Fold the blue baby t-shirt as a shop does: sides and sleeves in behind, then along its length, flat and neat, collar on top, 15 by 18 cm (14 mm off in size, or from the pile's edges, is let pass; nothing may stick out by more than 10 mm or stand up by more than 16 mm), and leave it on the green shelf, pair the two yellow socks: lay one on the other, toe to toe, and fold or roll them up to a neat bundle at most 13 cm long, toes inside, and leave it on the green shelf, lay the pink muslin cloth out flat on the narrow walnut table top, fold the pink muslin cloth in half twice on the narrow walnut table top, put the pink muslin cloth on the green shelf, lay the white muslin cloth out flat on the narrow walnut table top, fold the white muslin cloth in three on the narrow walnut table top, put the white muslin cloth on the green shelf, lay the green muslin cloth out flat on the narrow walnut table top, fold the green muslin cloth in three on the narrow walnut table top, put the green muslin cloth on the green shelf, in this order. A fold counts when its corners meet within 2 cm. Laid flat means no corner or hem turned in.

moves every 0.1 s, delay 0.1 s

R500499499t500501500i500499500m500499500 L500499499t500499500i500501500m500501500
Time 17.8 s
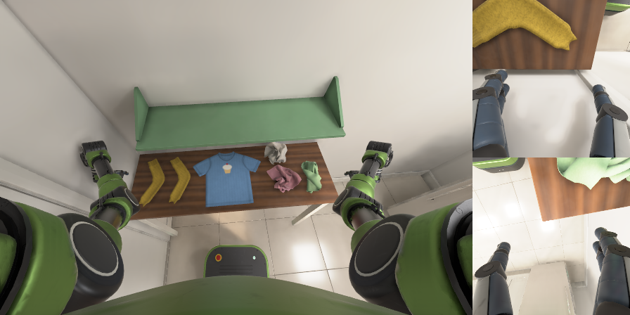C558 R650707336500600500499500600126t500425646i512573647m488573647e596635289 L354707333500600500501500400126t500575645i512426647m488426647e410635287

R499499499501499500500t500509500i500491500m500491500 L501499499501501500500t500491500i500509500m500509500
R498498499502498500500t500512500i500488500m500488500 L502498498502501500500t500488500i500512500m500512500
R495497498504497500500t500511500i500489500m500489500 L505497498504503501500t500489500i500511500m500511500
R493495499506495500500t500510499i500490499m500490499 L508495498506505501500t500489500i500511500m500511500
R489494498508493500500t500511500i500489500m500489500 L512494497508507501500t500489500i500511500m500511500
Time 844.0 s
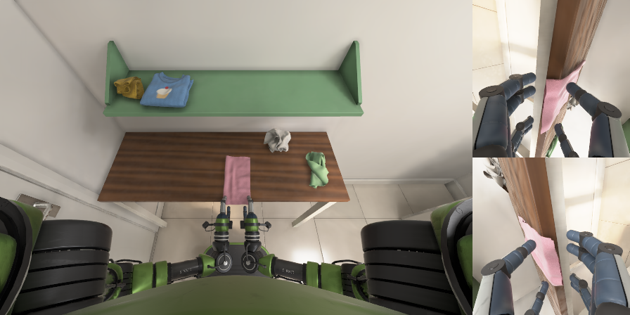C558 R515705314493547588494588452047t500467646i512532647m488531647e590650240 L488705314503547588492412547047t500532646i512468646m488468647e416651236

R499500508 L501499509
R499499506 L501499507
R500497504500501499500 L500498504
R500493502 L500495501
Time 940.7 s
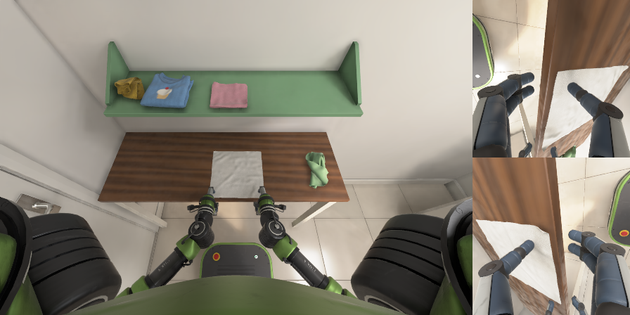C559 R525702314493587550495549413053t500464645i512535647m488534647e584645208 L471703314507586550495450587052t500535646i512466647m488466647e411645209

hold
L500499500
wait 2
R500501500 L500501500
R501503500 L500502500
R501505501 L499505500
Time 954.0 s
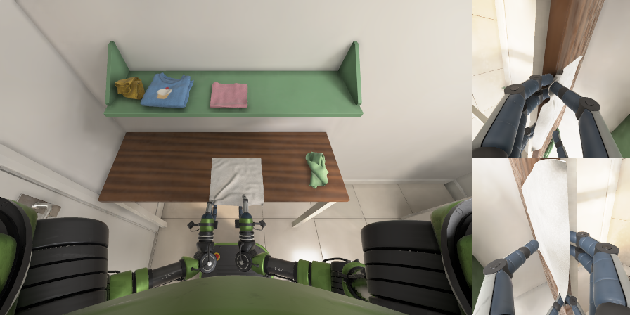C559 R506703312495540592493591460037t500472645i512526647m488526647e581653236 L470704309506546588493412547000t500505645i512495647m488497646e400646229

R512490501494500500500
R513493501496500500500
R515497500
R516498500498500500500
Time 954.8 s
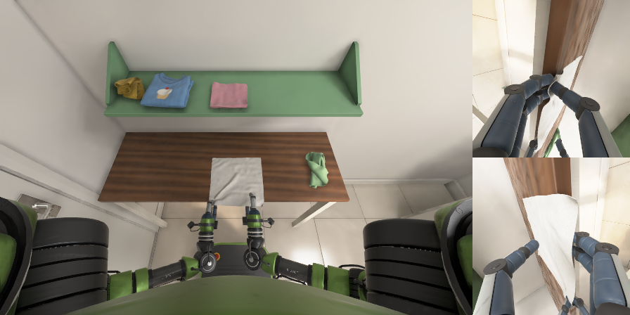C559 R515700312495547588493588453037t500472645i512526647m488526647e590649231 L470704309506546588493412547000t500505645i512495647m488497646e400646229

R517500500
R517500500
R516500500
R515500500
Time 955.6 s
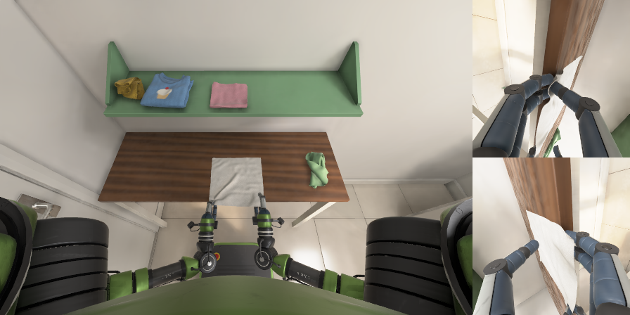C559 R525700313495547588493588453037t500472645i512526647m488526647e594646224 L470704310506546588493412547000t500505645i512495647m488497646e400646229

hold
R502500500
hold
hold
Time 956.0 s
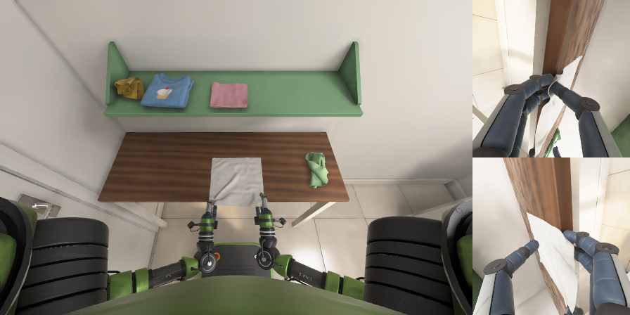C559 R526700313495547588493588453037t500472645i512526647m488526647e595645224 L470704310506546588493412547000t500505645i512495647m488497646e400646229

R498501499t500504500i500495500m500495500
R497502498
R497502498t500504500i500495500m500495500
R498503498t500504500i500495500m500495500
R499503498t500504500i500495500m500495500
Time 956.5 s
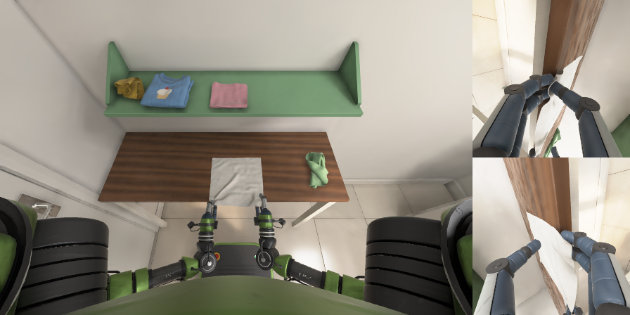C559 R525700312495546588493588453028t500476645i512522647m488521647e595646225 L470704310506546588493412547000t500505645i512495647m488497646e400646229

R499504498t500504500i500495500m500495500
R500504498t500504500i500495500m500495500
R500504498t500504500i500495500m500495500
R500503498t500504500i500495500m500495500
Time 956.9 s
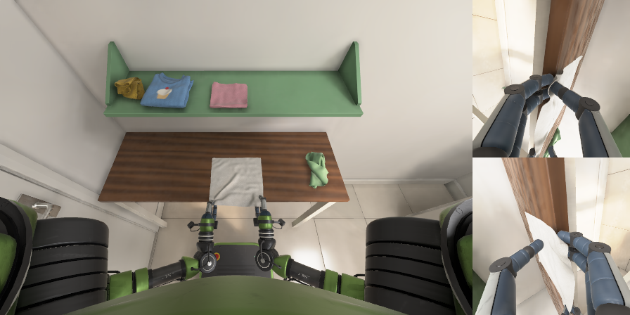C559 R525702311495546588493588453018t500481645i512516647m488516647e595646226 L470704310506546588493412547000t500505645i512495647m488497646e400646229

R499503497t500504500i500495500m500495500
R499503497t500504500i500495500m500495500
R500504498t500504500i500495500m500495500
R500504498t500504500i500495500m500495500
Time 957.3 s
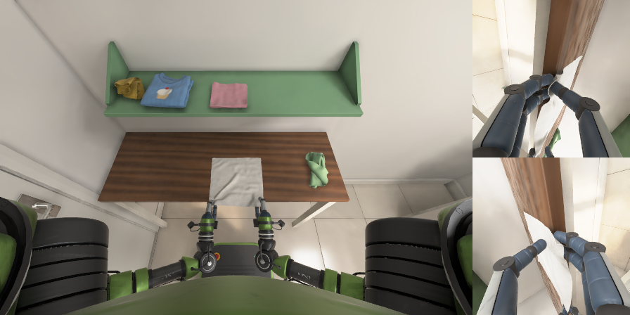C559 R525703311495546588493588453007t500486645i512510647m488510647e595646228 L470704310506546588493412547000t500505645i512495647m488497646e400646229

R500504498t500504500i500495500m500495500
R499503498t500504500i500495500m500495500
R499503498t500504501i500495500m500495500
Rt500504501i500495500m500494500
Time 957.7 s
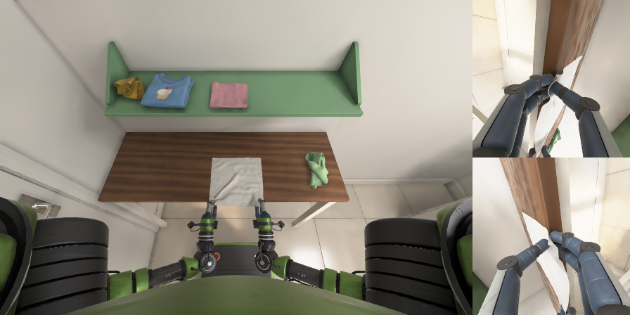C559 R525704310495546588493588453000t500490645i512505647m488505647e595646229 L470704309506546588493412547000t500505645i512495647m488497646e400646229

R500502499t500505500i500495500
Rt500507499
Rt500507497i500495497m500494497
Rt500516493i500488494m500487494
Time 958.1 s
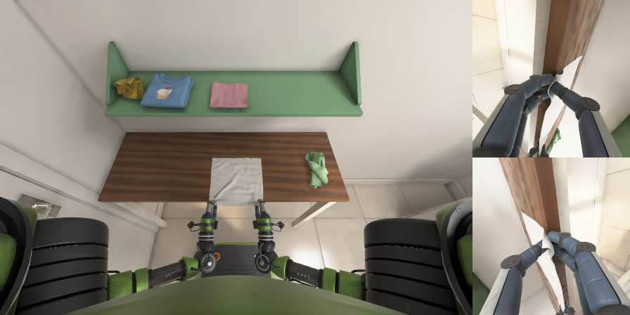C559 R525704310495546588493588453000t500491647i512504648m488503648e595646229 L470704309506546588493412547000t500505645i512495647m488497646e400646229

Rt500524487i500481490m500481490
Rt500526485i500479489m500479489
hold
Rm500481489
hold
R500499500499500500500 L500500500499500500500
R500498500498500500500 L500498500498500500500
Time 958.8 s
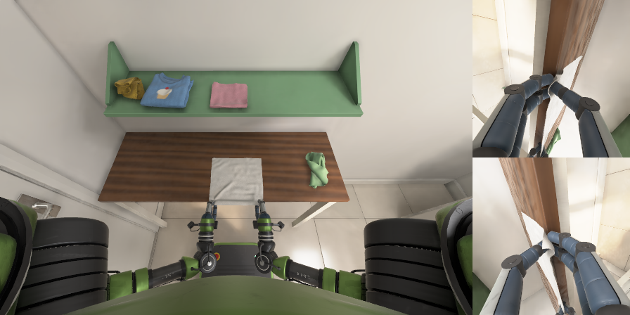C559 R525704310495547588493588453000t500492646i512503647m488501647e595646229 L470704309506547588493412547000t500505645i512495647m488497646e400646229

R501496500495500501500 L500496501495500500500
R502494500493500501500 L500493501493500500500
R502490501491500501500 L500490502491500499500
R502488502489500501500 L500488502489499499500
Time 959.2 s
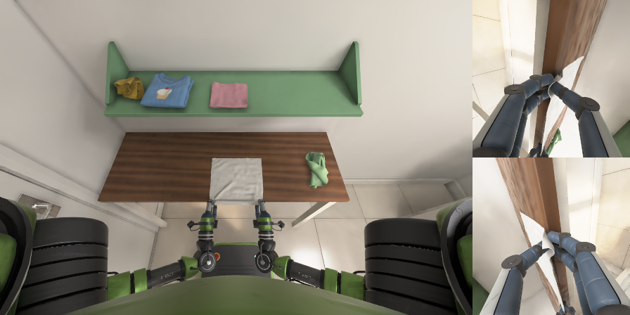C559 R525703310495552585492585447000t500492646i512503647m488501647e596645227 L470703310506552585493415553000t500505645i512495647m488497646e398645226

R501485504487500501500 L499485504487499499500
R502483506485500500500 L499483506485500499500
R501482508484500500500 L499482509484500500500
R501481510483499500500 L500481511483501500500
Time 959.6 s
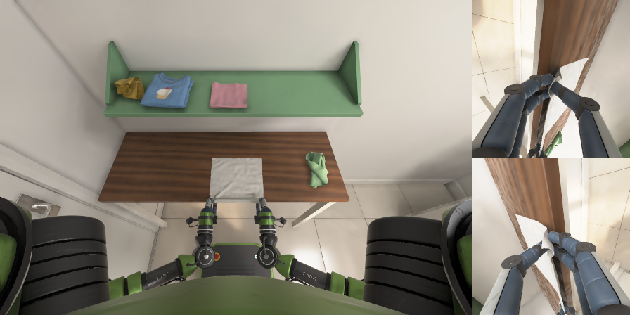C559 R526699311495563577492577437000t500493646i512503647m488501647e597643219 L470699311506563577492423564000t500505645i512495647m488497646e398643219

R501482513483499500500 L500482513483501500500
R501483515483499500500 L500483514483501500500
R500484517483499501500 L500484516483501500500
R500485519483499501500 L500485519483501500500
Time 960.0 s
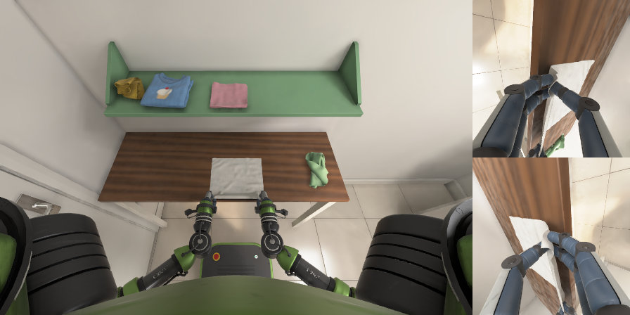C559 R526694315494577564492563423000t500493646i512503647m488501647e589643209 L470694315506577564492437577000t500505645i512495647m488497646e406643210

R500486520483499501500 L500487521483501500500
R500488522483499500500 L500488522483501500500
R500490522483499500500 L500490522483501500500
R500493522483499500500 L500493521483501500500
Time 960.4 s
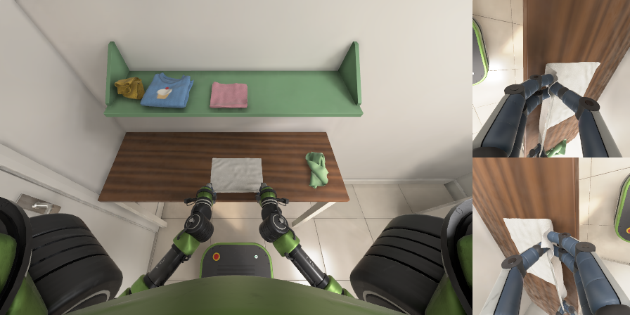C559 R526690321494588546492546411000t500493646i512503647m488501647e576648209 L470690321506588546493454589000t500505645i512495647m488498646e419648209

R500496520483499500500 L500496521483501500500
R500498519483499500500 L500498520483501500500
R500499519483499500500 L500499519483501500500
R500500519483499500500 L500500518482501500500
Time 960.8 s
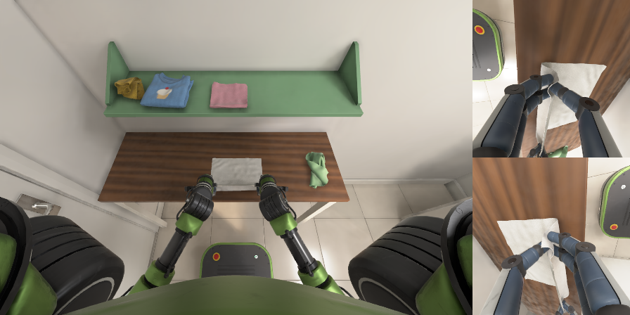C559 R526690327493595529493529404000t500493646i512503647m488501647e565653217 L470690327507595529494471596000t500505645i512495647m488498646e430653217

R500500518482499500500 L500501518482501500500
R500501517482499500500 L500501518482501500500
R500501517482499500500 L500502517483501500500
R501503516483499500500 L500502516483501500500
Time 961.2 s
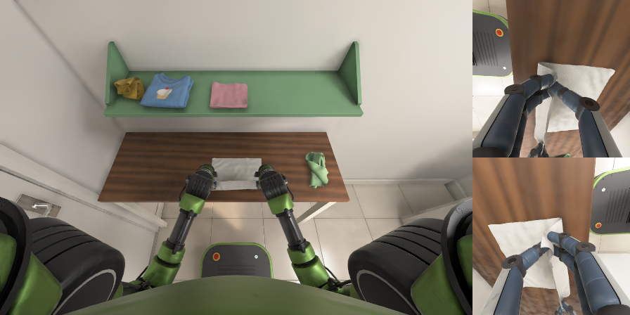C559 R526690332493599512494512401000t500493646i512503647m488501647e557656231 L470690332507599512494488599000t500505645i512495647m488498646e438656231

R501504516483499500500 L500504515483501500500
R500506515483499500500 L500505515483501500500
R500507515483499500500 L500507515483500500500
R500508514483499500500 L500509514483500500500
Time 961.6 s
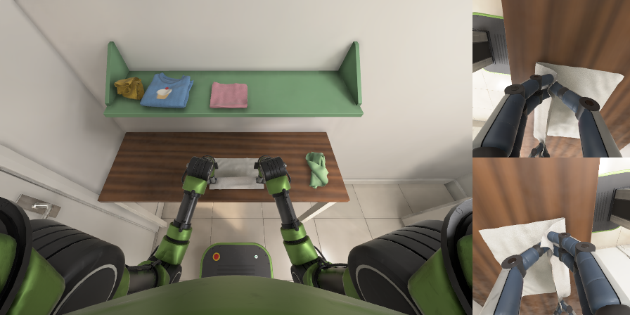C559 R526692336493600493495493400000t500493646i512503647m488501647e552657244 L470692336507600493496507600000t500505645i512495647m488498646e443657244

R501509512484500500500 L499509512483500500500
R500508511485500500500 L499509510485501500500
R501508508487500500500 L499507508487501500500
R500506507489499500500 L500507507489501500500
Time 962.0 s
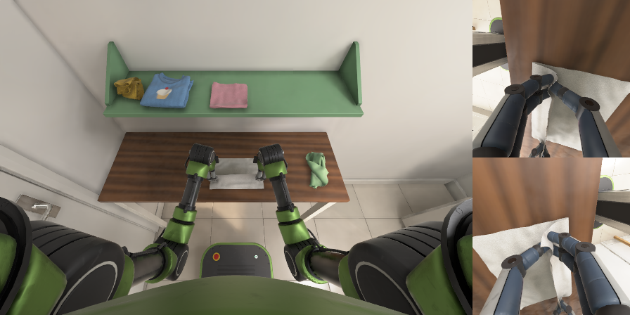C559 R526695340493596474495474404000t500493646i512503647m488501647e549656256 L470695340507596474496526596000t500505645i512495647m488498646e446656256

R500505504492500500500 L500505505492500500500
R500504503494500500500 L500504503494500500500
hold
R500501500498500500500
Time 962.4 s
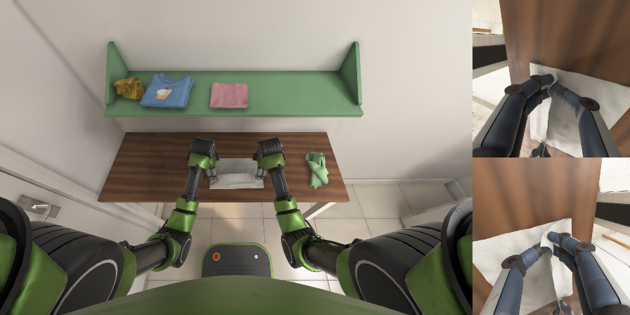C558 R528696346492594467494467406000t500493646i512503647m488501647e549654265 L472696347507594467498534594000t500505645i512495647m488498646e448654267

hold
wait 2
R501500499 L500500499
R501501498 L500501499
R501502497 L500502499
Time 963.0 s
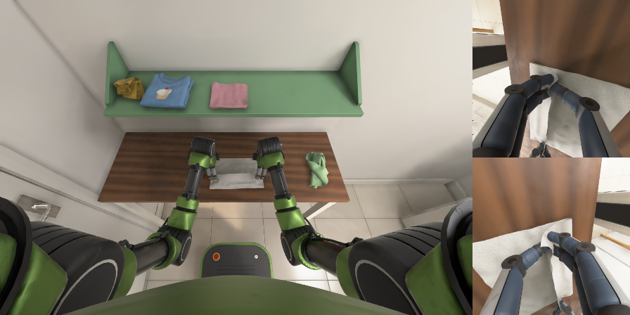C559 R526697341493594466496465406000t500493646i512503647m488501647e548655261 L470697342507594466496534594000t500505645i512495647m488498646e447655261

R501503496 L499503499
R501504496 L499504499
R501504495 L499505499
R501504496
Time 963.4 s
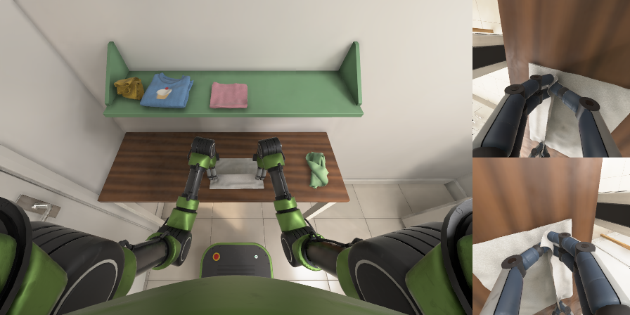C558 R528697346492594466494466406000t500493646i512503647m488501647e549655265 L472697347507594466498534594000t500505645i512495647m488498646e448655267

R500503496 L499503499
hold
hold
hold
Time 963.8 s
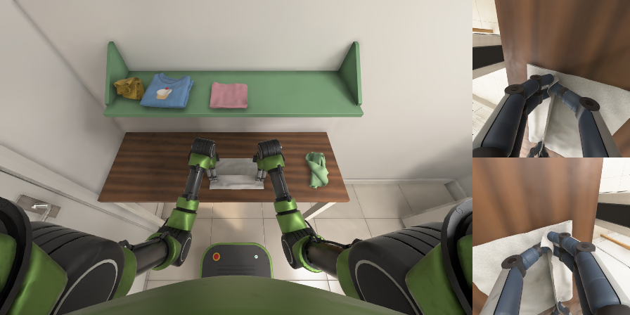C558 R528698345492594466494465406000t500493646i512503647m488501647e549655264 L472698347507594466498534594000t500505645i512495647m488498646e448655267

hold
R501499500t500523486i500481490m500483490 L500499499t500478487i500518490m500516491
R501498500t500511493i500494495m500496496 L500498499t500491493i500506495m500504496
R501497500t500490498i500514499m500511500 L500497499t500512499i500489499m500485500
Rt500480500i500521500m500525501 L500497500t500520500i500483500m500478501
R500497499t500478501i500521500m500523500 L500497500t500522501i500478501m500479501
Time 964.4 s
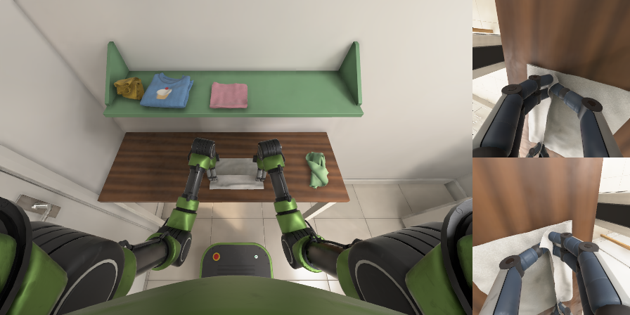C558 R528698345492594466494466406016t500482645i512515646m488514647e549655264 L472698347507594466498534594015t500517645i512485646m488484646e448655267

R500497499i500518501m500520500 L500497500t500517501i500482501m500482500
R500496500t500493500i500510500m500510499 L500497500i500490500m500491500
Rt500498500i500505500m500504500 L500496500t500503500i500496500
R500497500
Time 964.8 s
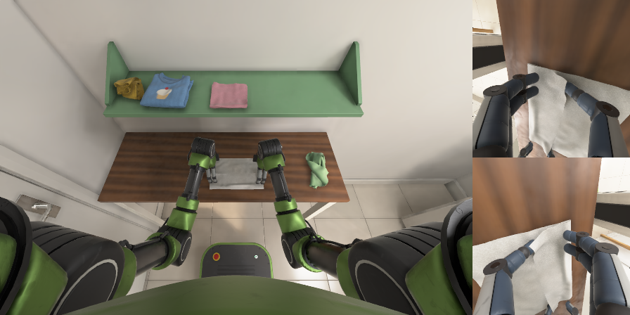C558 R528697345492594466494466406040t500471646i512528647m488528647e549655264 L472697348507594466498534594040t500529645i512472646m488472646e448654268

R500497499 L500496499
R500497499 L500497499
R500497499 L500497499
R500497500 L500497500
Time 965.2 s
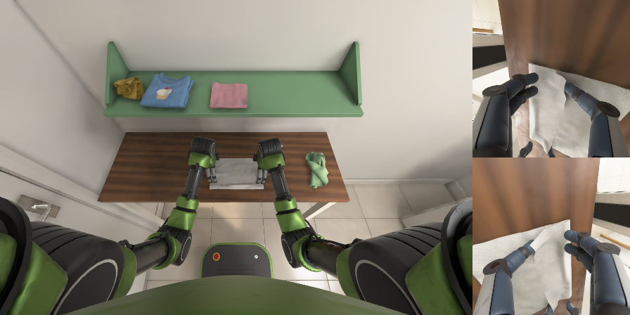C558 R528696345492594466494465406040t500471646i512528646m488528647e549655265 L472696348507594466498534594040t500529645i512472646m488472647e448654268

R500497500 L500497500
hold
hold
hold
hold
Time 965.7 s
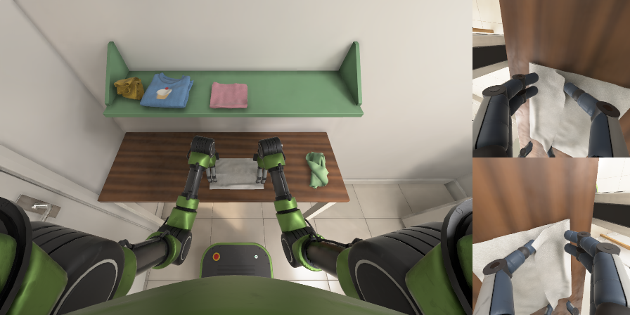C558 R528696345492594466494465406040t500471646i512528646m488528647e549655265 L472696348507594466498534594040t500529645i512472646m488472647e448654268

R500499499
R500498499
hold
hold
L500499499
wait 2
R501499500 L500499500
R502500502 L499499501
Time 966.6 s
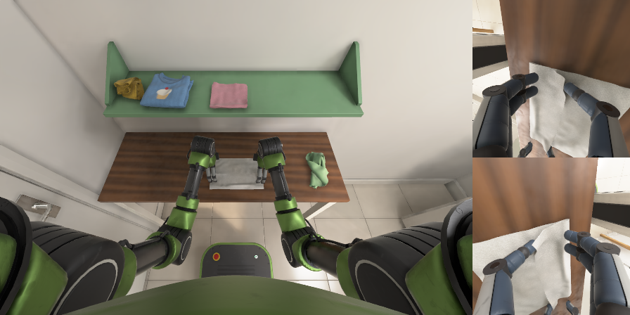C558 R528695345492594466494466406040t500471646i512528646m488528647e549655265 L472696348507594466498534594040t500529645i512472646m488472647e448654268

R504500505 L499499503
R506500507 L498499505
R507499510501500500500 L498499507
R508497512502500500500 L497497507502500500500
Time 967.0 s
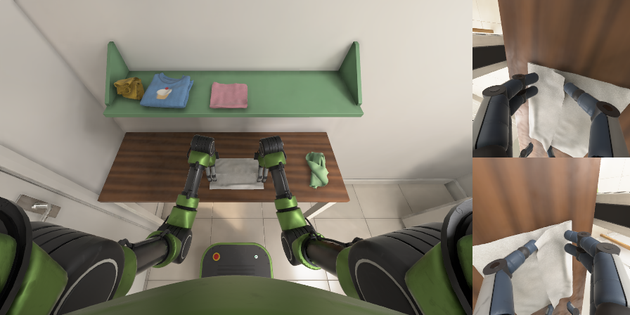C559 R528696342493594466496466406040t500471646i512528646m488528647e549655262 L469696344507594466496534594040t500529645i512472646m488472647e447655263

R507492512505500500500 L497492507504500500500
R505487509507500500500 L498487504507500500500
R502484500509500500500 L499484497509499500500
R499483490509500500500 L501483489510499500500
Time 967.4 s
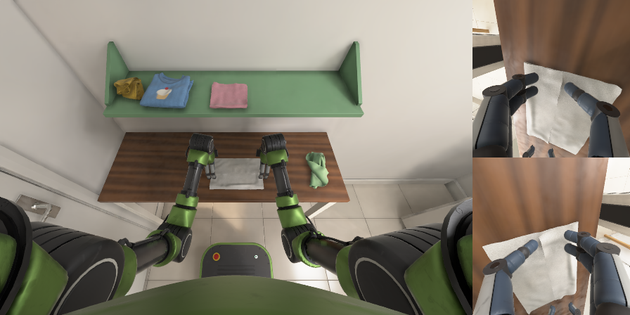C558 R532692350492596473494473404040t500471646i512528646m488528647e550654266 L470692351507596473498527596040t500529645i512472646m488472647e448654268

R496485481510500500500 L502486482510499500500
R494488476510501500500 L502489478509500500500
R493493475508501500500 L502494477508500500500
R493497476507500500500 L503497477507500500500
